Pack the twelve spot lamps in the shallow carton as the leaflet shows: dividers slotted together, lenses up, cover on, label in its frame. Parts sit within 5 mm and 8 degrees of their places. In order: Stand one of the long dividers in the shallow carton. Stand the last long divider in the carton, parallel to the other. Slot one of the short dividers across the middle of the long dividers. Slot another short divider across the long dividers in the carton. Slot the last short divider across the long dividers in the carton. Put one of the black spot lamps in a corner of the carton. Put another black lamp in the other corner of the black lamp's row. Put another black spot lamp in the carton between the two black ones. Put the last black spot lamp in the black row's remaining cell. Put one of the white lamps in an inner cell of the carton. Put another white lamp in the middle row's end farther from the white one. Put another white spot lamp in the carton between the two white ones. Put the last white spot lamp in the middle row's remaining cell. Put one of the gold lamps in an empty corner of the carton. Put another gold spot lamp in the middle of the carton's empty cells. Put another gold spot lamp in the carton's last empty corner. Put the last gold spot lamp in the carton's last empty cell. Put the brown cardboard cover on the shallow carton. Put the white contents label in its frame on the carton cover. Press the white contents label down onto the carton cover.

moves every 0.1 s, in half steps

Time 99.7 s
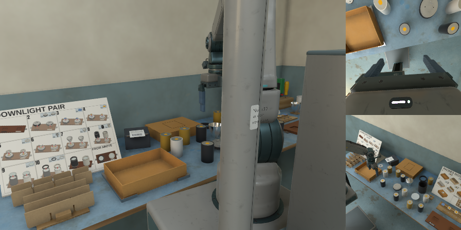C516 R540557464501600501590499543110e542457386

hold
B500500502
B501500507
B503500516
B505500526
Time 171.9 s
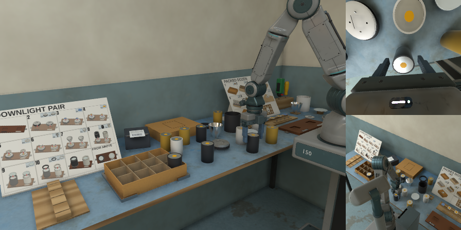C516 R587605504501600500591499543073e613468473

R500500500500500500460
R500500500500500500460
R500500500500500500490
R500494500500500500490
R500468500500500500490
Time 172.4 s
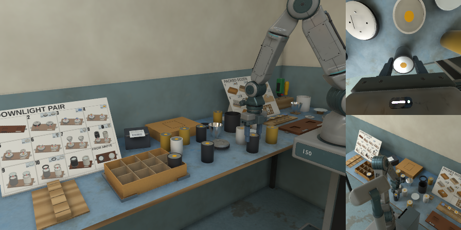C516 R587605504500600500590500543054e613468473

R496436499
R487408494
R474396485
R453404473
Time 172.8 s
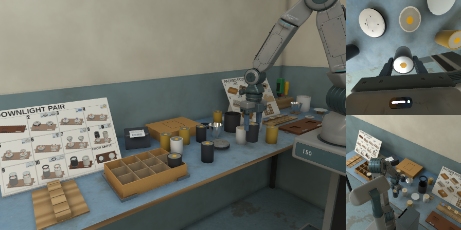C516 R585589503500600500591500542054e626462467

R433422463
R415450452
R405472447
R399490443498498501500
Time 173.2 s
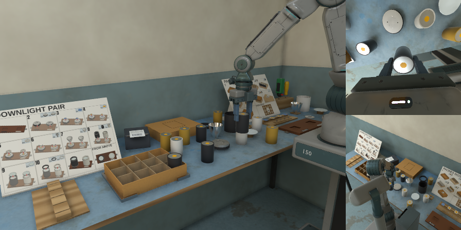C516 R569577495501600500591499542054e628461462

R399500443
R399504443
R399504443
R399502443
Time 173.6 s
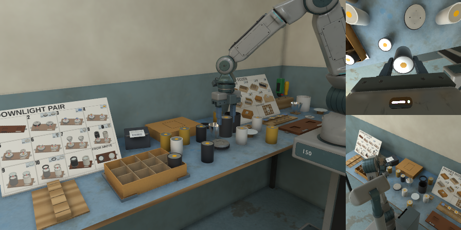C516 R549577483501600500590499543054e615467456

R399502443
R399504443
R399504443
R399504443
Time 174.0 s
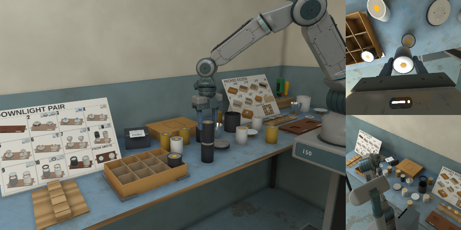C516 R529578472501600500590499543054e602476450

R399502443
R400502444
R402502446
R420502455
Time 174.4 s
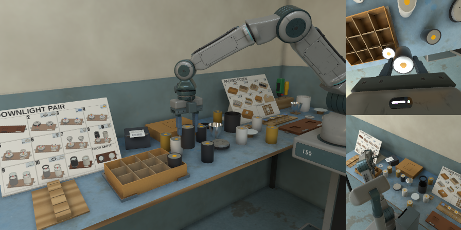C516 R509578460501600500590499543054e589489446

R441502467
R469500483
R487500494
hold
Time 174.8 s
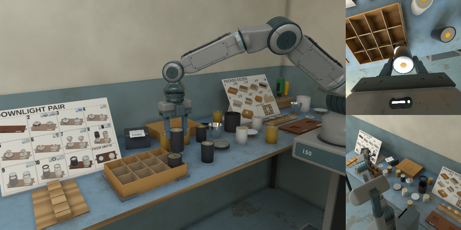C516 R501579456500600500590500543054e584495445

hold
B501500500
B508500500
B520500500
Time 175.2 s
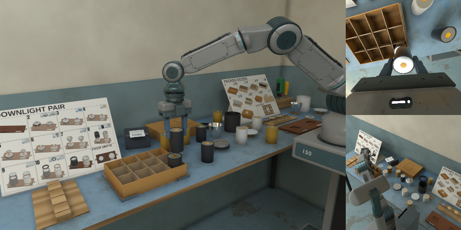C516 R500579456500600500590500543054e584495445

B536500500
B550500500
B560500500
B565500499
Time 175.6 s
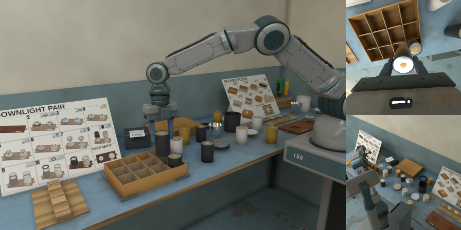C516 R485579446500600500590500543054e569495435

B565500499
B561500499
B554500500
B543500500
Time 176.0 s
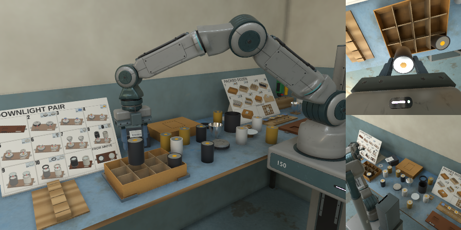C516 R465579433500600500590500543054e548495422

B528500500
B512500500
hold
hold
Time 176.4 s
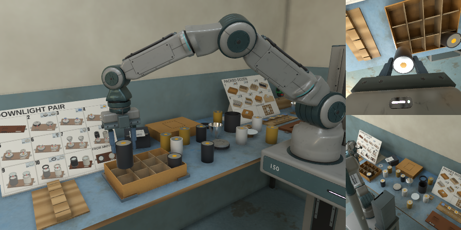C516 R459579429500600500590500543054e542495418

hold
hold
hold
hold
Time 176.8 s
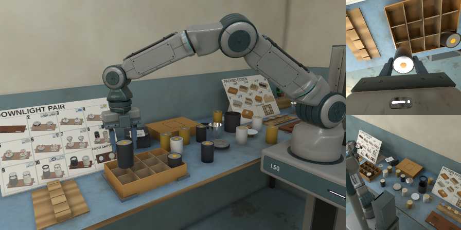C516 R459579429500600500590500543054e542495418

R502528499
R504554501
R504564501
R503550501
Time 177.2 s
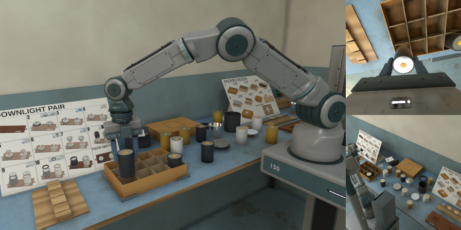C516 R459589429500600500590500543054e541498417

R502542499500498500500
R502542499
R500550500
R501552502
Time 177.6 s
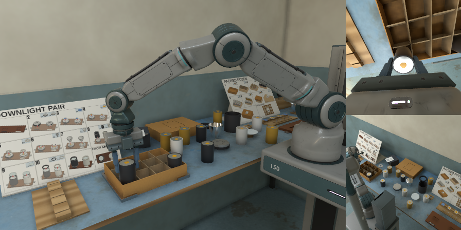C516 R459598429501600500590500544054e538501417

R501544502
R500528500
R500512500
hold
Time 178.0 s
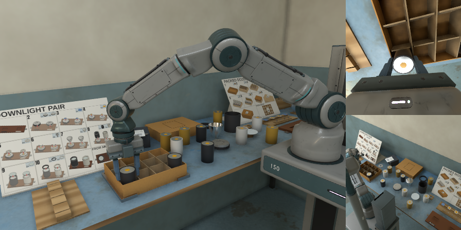C516 R459603429501600500590500544054e536504417

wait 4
R501498497
hold
hold
hold
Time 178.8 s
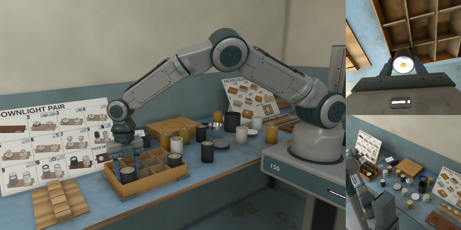C516 R459603428501600500590500544054e536504417

R500500500500500500524
hold
R500500500
hold
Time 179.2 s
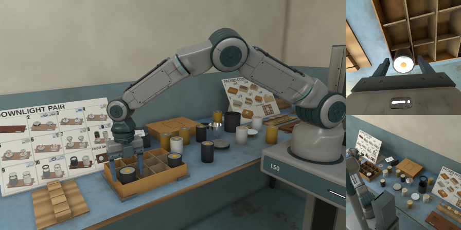C516 R459603428500600500590500544078e536504417

R500494500
R500466500
R503434501500502500500
R517420513500504500500
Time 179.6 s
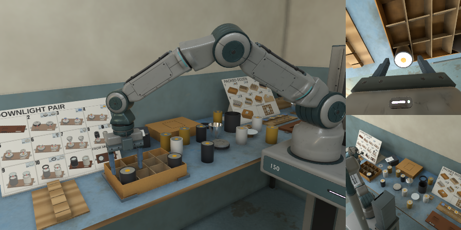C516 R460595429500600500590500543078e538501417

R537430528500508500500
R564458548500514500500
R586484562500520500500
R597498571502522499500
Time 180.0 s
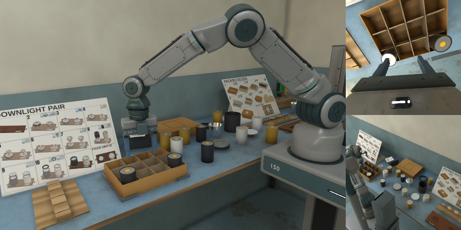C516 R473588439500600500594500533078e547489419

R598498573502522499500
R597498571500522500500
R600498573500524500500
R600500573499524498500
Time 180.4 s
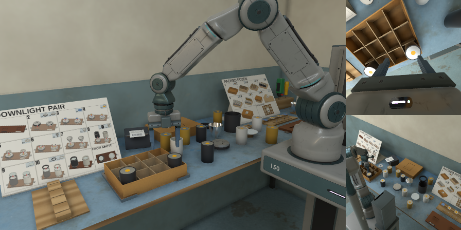C516 R493588453499600500598501518078e557478424

R600500573501522497500
R597500571501522497500
R598498573500522500500
R598498573500524500500
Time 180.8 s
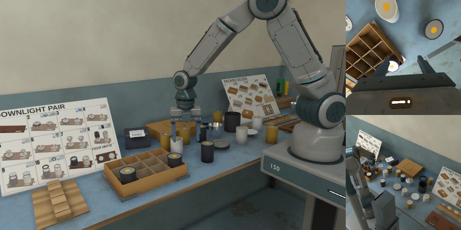C516 R513588467500600500600500503078e566471430

R598498573500522500500
R595500570502522499500
R588504564500520500500
R566518548499516498500
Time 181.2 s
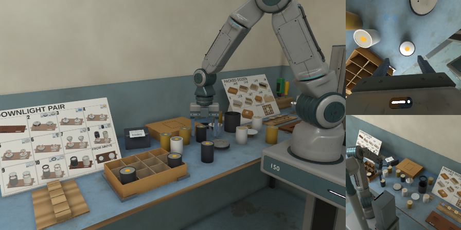C516 R531588481499600500599501488078e574466437

R539530529499510498500
R514526512
hold
hold
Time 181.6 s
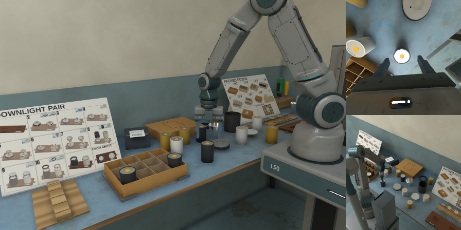C516 R534592483500600499599500485078e572467440

hold
R500500500
R498510501
R494528502502500499500
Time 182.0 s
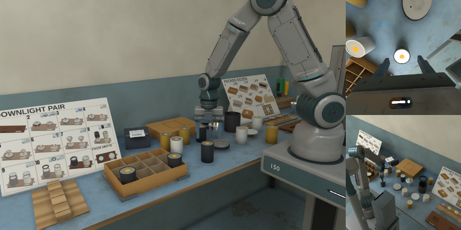C516 R534593483500600499599500485078e572468440

R490544503
R494550502
R498544501
R502536499
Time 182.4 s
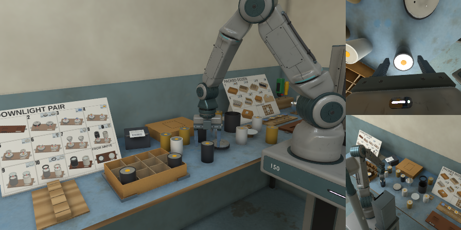C516 R533603484500600500599500485078e564472442

R500524500
hold
hold
hold
R500500500500500500460
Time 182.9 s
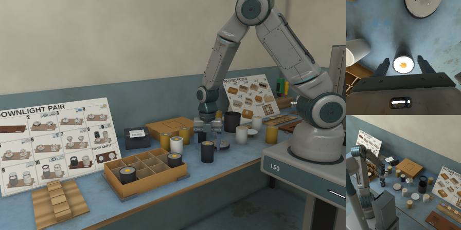C516 R533605484500600500599500485078e562474443

R500500500500500500460
R500500500500500500460
R500500500500500500490
R500482500500500500490
